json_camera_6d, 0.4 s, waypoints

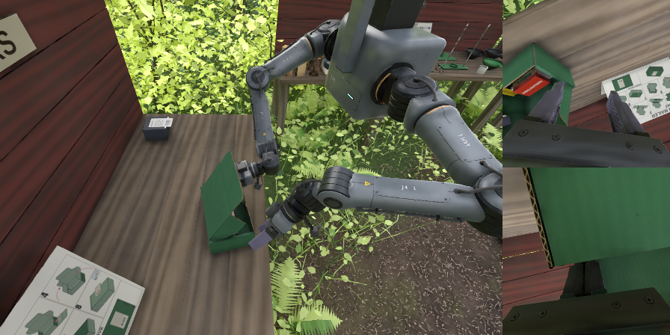R -119 53 983, -95 31 0, 23 69 -69, 6. L 24 200 718, -63 63 46, -34 30 -89, 69. Base. Camera 855, 2 -70 -72
{"right": {"position": [-0.119, 0.053, 0.983], "rotation": [0.215, 0.653, 0.727, 0.230, 0.689, -0.687], "gripper": 0.006}, "left": {"position": [0.024, 0.200, 0.718], "rotation": [0.698, 0.716, -0.028, -0.343, 0.301, -0.890], "gripper": 0.069}, "base": [0.000, 0.000, 0.000]}

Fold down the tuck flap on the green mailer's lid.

{"right": {"position": [-0.120, 0.053, 0.983], "rotation": [0.209, 0.657, 0.725, 0.230, 0.687, -0.689], "gripper": 0.000}, "left": {"position": [-0.003, 0.163, 0.698], "rotation": [0.579, 0.762, -0.290, -0.540, 0.092, -0.837], "gripper": 0.069}, "base": [0.000, 0.000, 0.000]}
